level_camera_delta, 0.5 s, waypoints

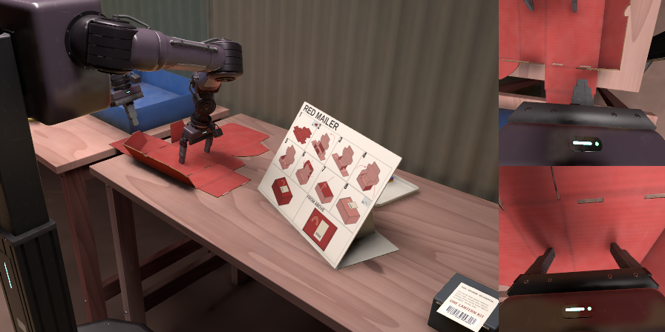R -183 707 1491, -20 96 17, -65 0 -76, 109. L -393 612 1547, 27 95 -16, -67 7 -74, 0. Base. Camera 724, 0 45 89, 100 -1 0

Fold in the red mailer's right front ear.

R505466473500507500460 L537497491500500503540 B500500500
